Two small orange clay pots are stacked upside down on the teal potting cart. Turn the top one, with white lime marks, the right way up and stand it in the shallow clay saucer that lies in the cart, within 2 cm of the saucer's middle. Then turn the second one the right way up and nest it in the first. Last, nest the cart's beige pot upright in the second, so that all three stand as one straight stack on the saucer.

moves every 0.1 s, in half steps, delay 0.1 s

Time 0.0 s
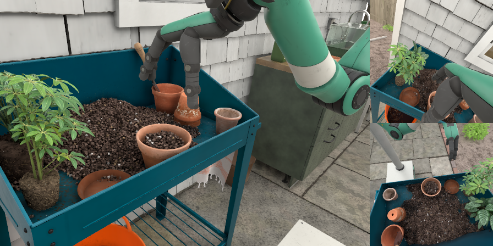C526 R496547390483599500430488571119t521486652i530630654m506630655

hold
Rt500498500i500503499m500501500
Rt500490496i500512494m500507496
Rt499481490i500522486m500514491
Rt500476485i500525480m500523483
Rt500479483m500523482
Rt500488488m500514487
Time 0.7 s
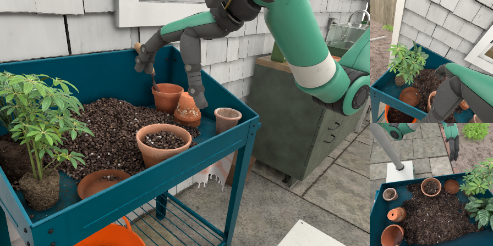C526 R496547390483599500430488571119t521459635i530657634m506656636

Rt500494493i500505495m500507493
Rt500498497
Rt500500499i500499500m500500501
R501504513503498499500t500506505i500492507m500494506
R506512533508496497500t500511510i500488511m500488511
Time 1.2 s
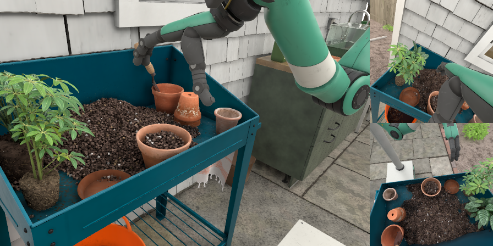C526 R496548391483599501430488570119t521457631i530657633m506658634

R509520556514494493500t500512510i500489510m500488511
R511528576519490491500t500511508i500488510m500488510
R513534591522488490500t500509506i500488509m500487509
R514536595524486489500i500487508m500487508
R514538595524486489500t500504502i500490506m500489506
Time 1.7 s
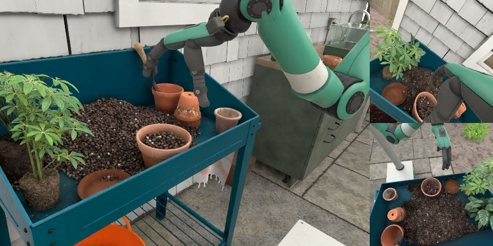C526 R500557416492598519421482558119t521474645i530636650m506636652

R514538595526486489500t500503502m500495503
R516538596527486488500t500504502i500496502m500497502
R516540596528486486500t500507504
R514540595530486487500t500508505
R514540595529484488500t500502500i500497501m500498500
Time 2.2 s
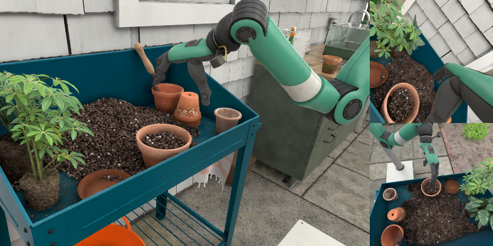C526 R505567444499590544411479540119t521483650i530631653m506631654

R516540596529484488500t501508502i500492503m500495501
R516540596529486488500t500502501i500501500m500499500
R516540594529486488500t500507503i500499500m500499500
R516538596530484487500t500497499i500504498m500503499
R517538597530484487500t500499500i500501500m500501500
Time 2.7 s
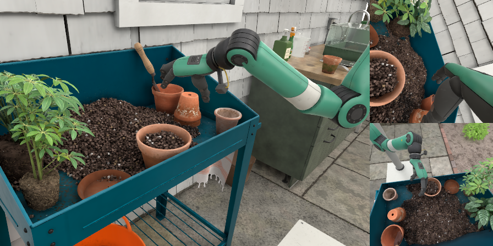C526 R509578472501574567404483521119t521487651i530629653m506630654

R517540597529484488500i500503500m500502500
R517540597528484490500
R517540597526484489500
R517540597527484488500
R517540598529484488500
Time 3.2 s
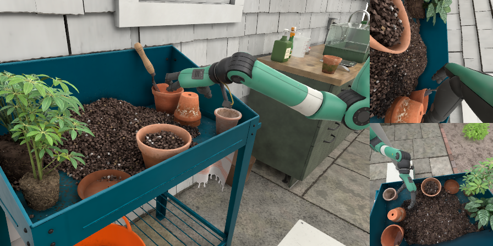C526 R514588500497554584400491502119t521485651i530629654m506631654

R516540596526486489500
R515538591524486491500
R513534575521488492500
R509526554515492496500
R504514530508496497500
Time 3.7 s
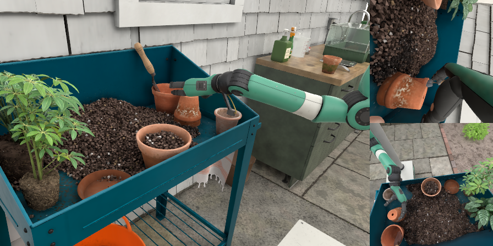C526 R517596521492538592400500491119t521485652i530629654m506631654

R503504512503498499500
R501500503
hold
Ri500499500m500499500
R497508501t500505502i500494501m500494500
R497524503i500495500
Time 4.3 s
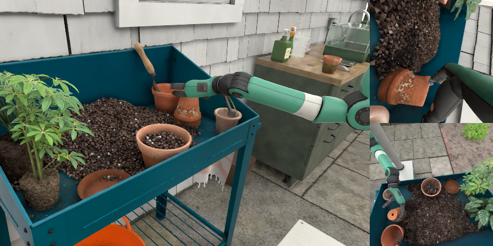C526 R517597521491538592400500491119t521486652i530624655m506629654

R496544505i500500499m500495500
R495560507t500505501i500504498m500495500
R494562508t500505500m500495500
R497550507t500504500m500495500
R498534506t500504500m500495500
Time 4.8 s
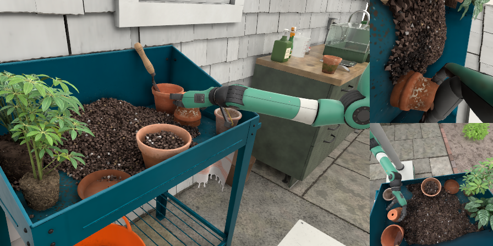C526 R516612523492537592400500491104t521495653i529618657m506620654

R498522504t500504500i500509497m500495500
R501512503t500504500m500495500
Rt500504500m500495500
Rt500504500m500495500
Rt500504500m500495500
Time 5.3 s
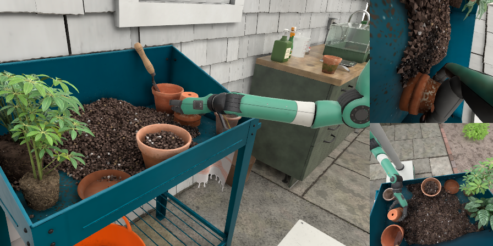C526 R516615524491537592400500491096t522501654i529622656m506613654

Rm500495500
Rt500503499m499500500
Rt500503500m500501500
Rt500504500
Rt500505500i501503499m500497500
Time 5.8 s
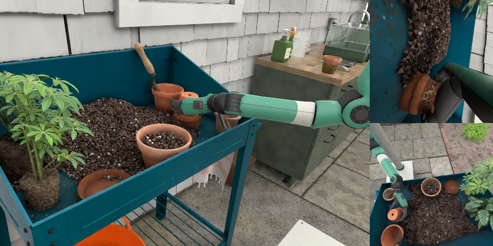C526 R516615524491538592400500491091t522506653i529622656m506612654

Rt500515500i500496501m500494500
Rt500524499i500490502m500491499
Rt500525499i500490502m500490499
Rt501525498i500491501m500489499
hold
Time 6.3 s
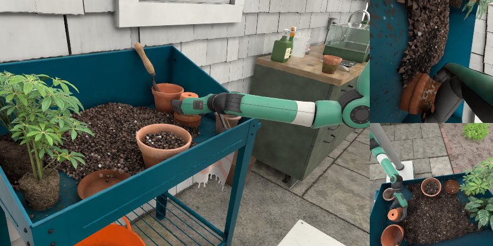C526 R516615524491538592400500491086t522508653i530618657m506610654

hold
R500498500
hold
hold
hold
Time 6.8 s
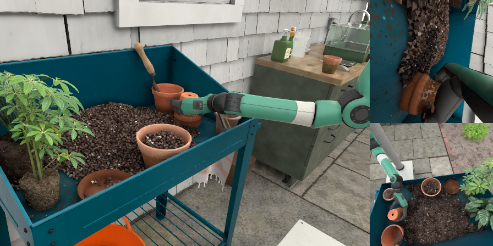C526 R515615524491538592400500491086t522507653i530617657m506609655

R500488500
R500476500
R500456500
R502438501498502504500
R504420500492506508500
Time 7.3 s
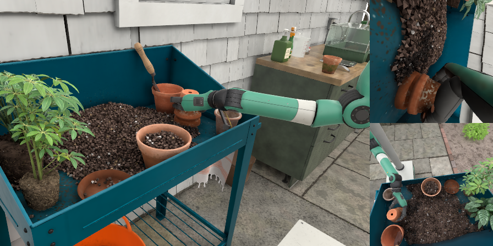C526 R516608524491538592400499491083t523508653i530616657m505609655

R509410499488510512500t499526498i499493500m501490499
R512410497484514517500
R514416493481516520500
R512430488477518523500
R512446483477518523500
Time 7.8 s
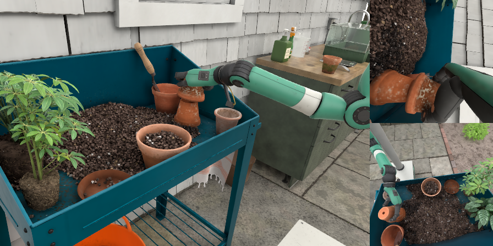C526 R519584522495553585402482505083t523509653i530615657m506608655

R509462480477518523500
R507474479477518523500
R505484478475518522500
R504492476475518522500
R503500473475516522500
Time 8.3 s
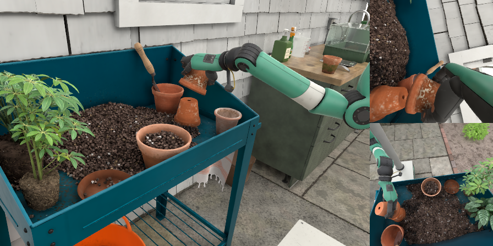C526 R521579516495569572409467526083t522508653i530615658m506608655

R503506473476516520500
R502510475476516520500t499527498i500495500
R500514474473516521500
R501520472473516521500
R501522472473516521500
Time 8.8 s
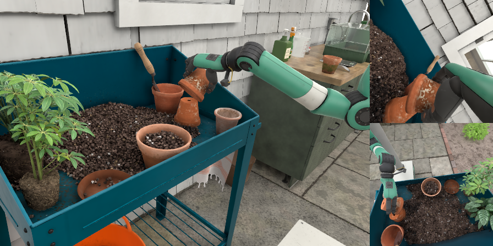C526 R521583507488584553425458551083t521508653i530615658m506608655

R501526472473516521500
R498528473474514519500
R498530473474514519500
R498530473473516521500
R498532475472514521500
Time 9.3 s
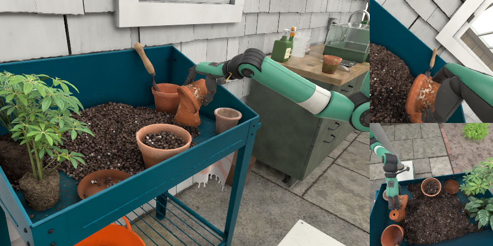C526 R521591499478591534441460570083t521508653i530615658m506608655

R499534476472514521500
R501534477473514521500t502527498
R499534478473514521500
R498534480472514519500
R498534480472514521500
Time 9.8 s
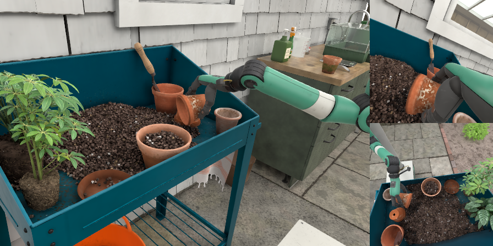C526 R519602492463592514459471586083t521508653i530615658m506608655

R500532480473514521500
R501532483472514521500
R499526487472512521500
R500524489472512519500
R503524493477512518500
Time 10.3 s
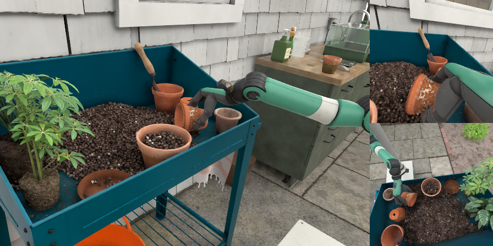C526 R518611486445583494476491597083t521508653i530615658m506608655

R502522496480510516500
R501520498487506510500t503527498i499496500
R501520498494502504500
R503516499
R500508500
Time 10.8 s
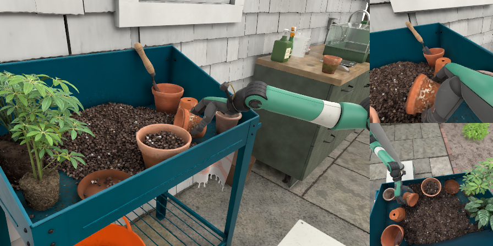C526 R518617485438577488482500598083t521508653i529615657m506608655

R500504500
R500500500500502500500
hold
hold
hold
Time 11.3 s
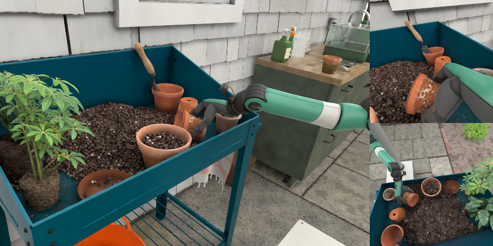C526 R518617485437577489482500598083t522508653i529615657m506608655

hold
R500500500
hold
R500500500
hold
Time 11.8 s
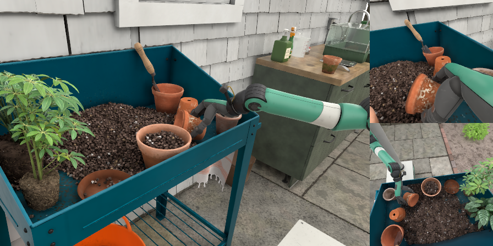C526 R518618485437577489482500598083t522508653i529615657m506608655

hold
hold
hold
hold
hold
hold
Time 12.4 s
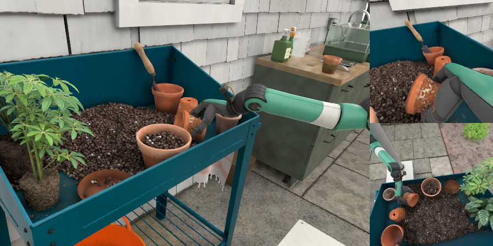C526 R518618485437577489482500598083t522508653i529615657m506608655

hold
Rt502523499i499500500m500492500
Rt501510500i500499500m500497500
Rt500499500i501500500m500499500
Rt499498500i501500500m500500499
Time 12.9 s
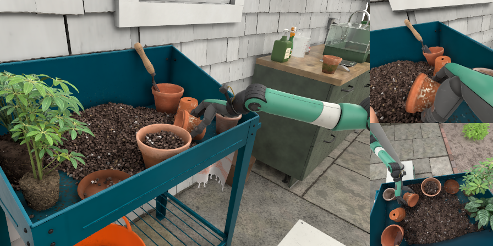C526 R518618485437577489482500598085t522507653i529615658m505609655

R500498500500498496500t500498500i500502500m500501500
R498498499500496489500t500499500i500504499m500503500
R496498500500496480500t500496500i500507498m500505500
R495498502500494474500t500485500i500516494m500515500
R493496501501492468500t501484499i500523489m500518499
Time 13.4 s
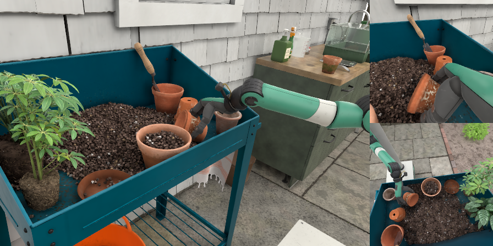C526 R518618485452586487478503598108t521495654i530627654m505621655

R493496501500492465500t500484496i500523488m500517498
R491498501499492462500i500514492
R491498501499492462500i500505497
R489496500500492463500i500499500
R489496500500492463500i500497502
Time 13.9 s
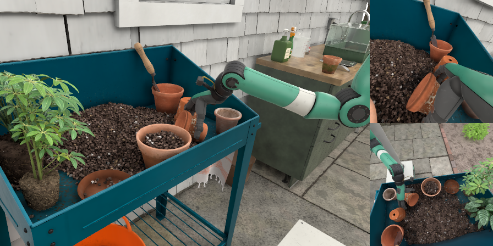C526 R517618485482597484474511596119t521484650i530644644m505633653

R487496499498492464500i500496503
R483496499500492465500i500496503
R478496499500492463500i500496503
R475496498500492463500i500496503
R471494496500492465500i500495503
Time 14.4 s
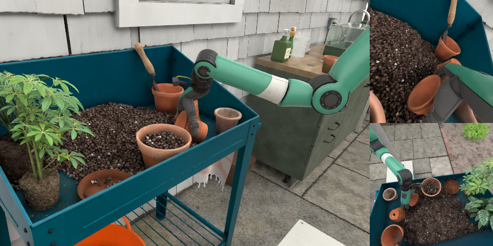C526 R513617485521596484473522594119t521484650i529638649m505633653

R471492496500492465500i500495503
R471492496500492465500i500496502
R473496497500492465500
R477498497501492468500
R486498498500494474500
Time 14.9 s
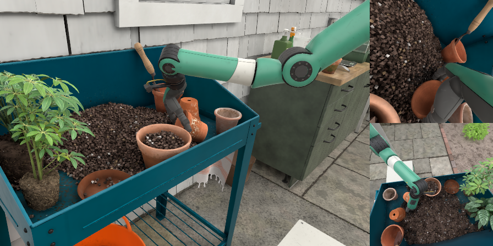C526 R507615484550585486474530592119t521484650i529633651m505633653

R492500499499496482500
R496502500500498489500
R498500499500498496500
R500500500
hold
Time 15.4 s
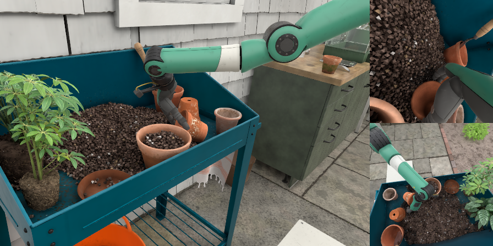C526 R507615484559580487475533591119t521484650i529633651m505633653

hold
hold
hold
hold
hold
